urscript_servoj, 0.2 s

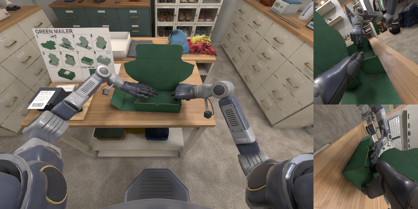R joints 52 37 -62 101 66 -71 -69, 508 -118 41, 48 9 -87, 9 98 15, 11, tips 13 34 123, 23 60 124, 6 61 124, -11 44 55, -22 42 51. L joints 36 61 -74 60 111 -79 -71, 512 96 6, -16 -29 -94, -6 96 -28, 27, tips 49 -106 74, 27 -143 97, 4 -153 102, -18 -145 97, -40 -123 85. Torso joints 511. Base. Head 0 54. Camera 99 0 543, 59 0 -81, 0 -100 0
servoj([0.9073, 0.6536, -1.0763, 1.7550, 1.1474, -1.2418, -1.2070]) # right
rq_move(225) # right
set_thumb([0.013, 0.034, 0.123]) # right
set_index([0.023, 0.060, 0.124]) # right
set_middle([0.006, 0.061, 0.124]) # right
set_ring([-0.011, 0.044, 0.055]) # right
set_little([-0.022, 0.042, 0.051]) # right
servoj([0.6359, 1.0733, -1.2865, 1.0398, 1.9427, -1.3753, -1.2463]) # left
rq_move(183) # left
set_thumb([0.049, -0.106, 0.074]) # left
set_index([0.027, -0.143, 0.097]) # left
set_middle([0.004, -0.153, 0.102]) # left
set_ring([-0.018, -0.145, 0.097]) # left
set_little([-0.040, -0.123, 0.085]) # left
set_torso([0.511])
set_base([0.000, 0.000, 0.0000])
set_head([0.0009, 0.9440])

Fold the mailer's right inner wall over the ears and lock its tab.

servoj([0.9062, 0.6290, -1.0982, 1.7035, 1.1371, -1.2358, -1.2453]) # right
rq_move(255) # right
set_thumb([0.016, 0.043, 0.121]) # right
set_index([0.023, 0.058, 0.124]) # right
set_middle([0.006, 0.058, 0.123]) # right
set_ring([-0.011, 0.043, 0.056]) # right
set_little([-0.022, 0.042, 0.052]) # right
servoj([0.6228, 1.0578, -1.2958, 1.0047, 1.9406, -1.3893, -1.2636]) # left
rq_move(175) # left
set_thumb([0.053, -0.103, 0.076]) # left
set_index([0.026, -0.144, 0.097]) # left
set_ring([-0.018, -0.144, 0.098]) # left
set_little([-0.040, -0.123, 0.084]) # left
set_torso([0.508])
set_base([0.000, 0.000, -0.0002])
set_head([-0.0012, 0.9427])
